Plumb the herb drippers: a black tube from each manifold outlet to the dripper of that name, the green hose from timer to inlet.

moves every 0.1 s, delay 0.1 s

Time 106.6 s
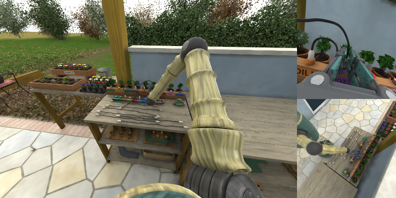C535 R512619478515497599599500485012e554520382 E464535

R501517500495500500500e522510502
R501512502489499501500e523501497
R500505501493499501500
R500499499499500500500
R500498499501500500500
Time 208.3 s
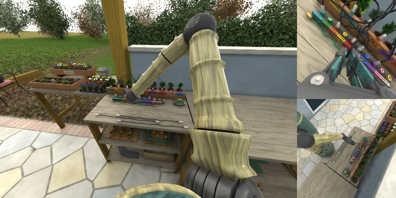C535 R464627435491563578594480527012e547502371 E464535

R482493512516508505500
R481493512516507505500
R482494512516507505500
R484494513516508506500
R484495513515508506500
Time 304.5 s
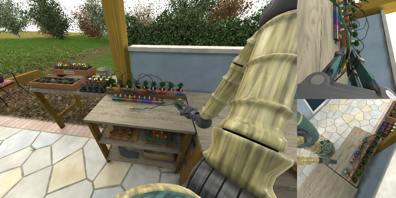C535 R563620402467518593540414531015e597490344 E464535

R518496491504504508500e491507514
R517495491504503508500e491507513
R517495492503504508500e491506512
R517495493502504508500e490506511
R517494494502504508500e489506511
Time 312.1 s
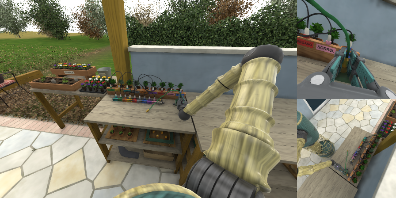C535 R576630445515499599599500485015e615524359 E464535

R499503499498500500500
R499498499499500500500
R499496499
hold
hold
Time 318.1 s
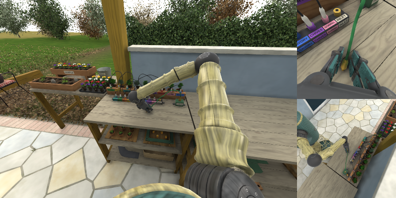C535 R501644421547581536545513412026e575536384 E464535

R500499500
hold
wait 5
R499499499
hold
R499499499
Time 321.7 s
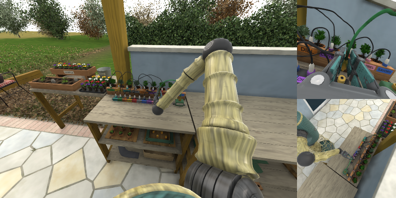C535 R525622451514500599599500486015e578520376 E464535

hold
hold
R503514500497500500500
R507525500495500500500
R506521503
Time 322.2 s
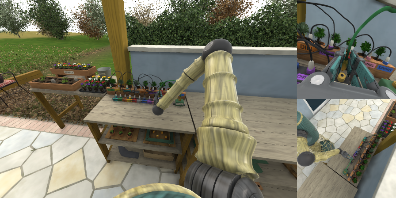C535 R526626451515503599599500485015e578521377 E464535

R503512506
R501506505499500500500
R502503502
R500501502
R498501502
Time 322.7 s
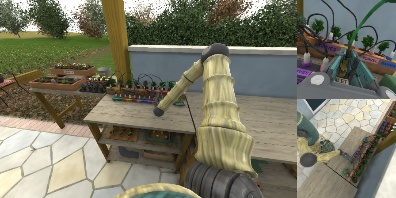C535 R528631453514505599599500486015e579525378 E464535

R498505501
R500510499e494506505
R500514499499500501500
R500517500
R500517499500500500500
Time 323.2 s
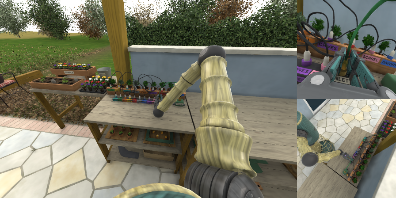C535 R528634454515503599599500485015e577527381 E464535

R499513498501499500500
R499511500495499501500
R499510502490499501500
R499509501493499501500
R499509500498500500500
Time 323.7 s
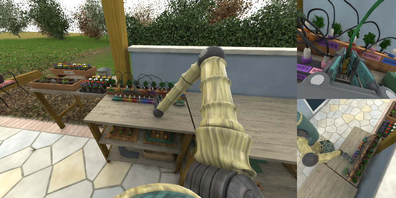C535 R527635454514506599599500486015e577528381 E464535

R499509499500500500500
hold
R500508500
hold
hold
R499503500
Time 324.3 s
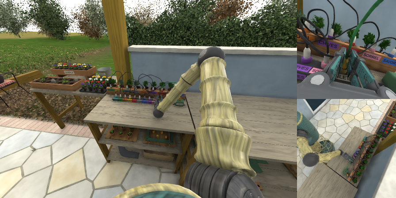C535 R528635454515504599599500485015e577529381 E464535

R500498500499499500500
R500497500
hold
R499497500
hold
R499497500501500500513
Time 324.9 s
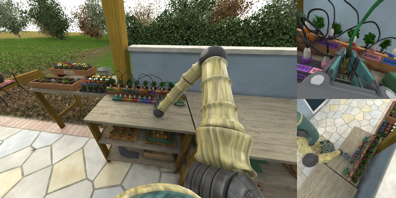C535 R528635453514505599599500486015e578528380 E464535

Re496497500
R499498499500500500500
hold
R500499497500500500532
R498496482499500500500
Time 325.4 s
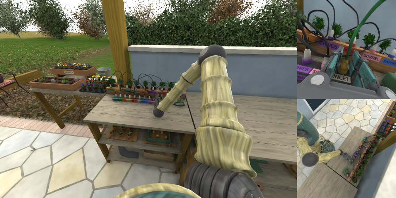C535 R528634453514505599599500486031e577527380 E464535

R495492467498500500500
R494482463493500501500
R495474466487500502500e520464474
R496471466485501502500
R494471464484500502500
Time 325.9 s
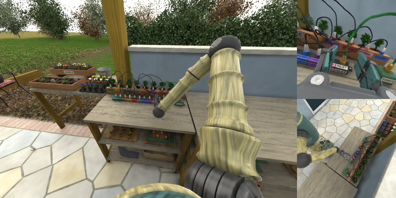C535 R525626436514519597599500486060e583518373 E464535

R494473462483500502500
R494475460482501502500
R494477458482501502500e515463460
R493477458483500502500e513464459
R495484471488500502500e509475470
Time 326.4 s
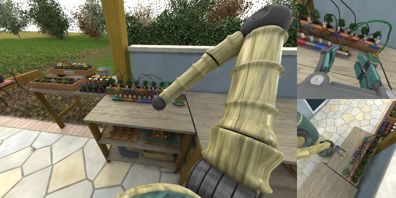C535 R522612415513549586599500486060e595497353 E464535

R498493488494500501500
hold
hold
hold
hold
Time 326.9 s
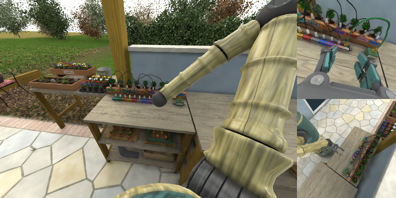C535 R521609410512556582599500486060e597491344 E464535

hold
hold
hold
hold
hold
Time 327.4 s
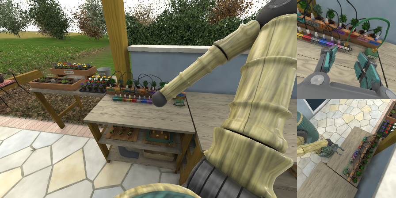C535 R521609410512556582599500486060e597491345 E464535

hold
hold
hold
hold
hold
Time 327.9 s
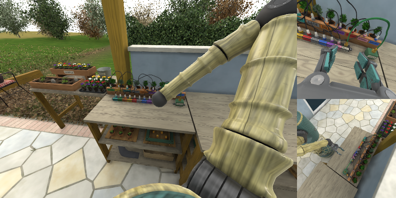C535 R521609410512556582599500486060e597491345 E464535

done
